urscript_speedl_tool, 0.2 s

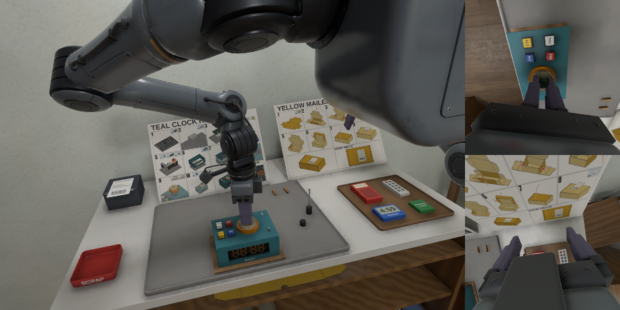R 420 344 909, -8 91 41, 98 0 18, 94. L -8 442 569, 1 100 0, 10 0 100, 17. Base. Camera 557, -4 42 91, 99 10 0

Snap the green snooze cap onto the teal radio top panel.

speedl(in_tool([0.000, 0.000, 0.000, 0.00, 0.00, 0.00]), a=5) # right
rq_move(0) # right
speedl(in_tool([-0.004, 0.003, -0.005, 0.00, 0.00, -0.03]), a=5) # left
rq_move(170) # left
set_base([0.000, 0.000, 0.00])
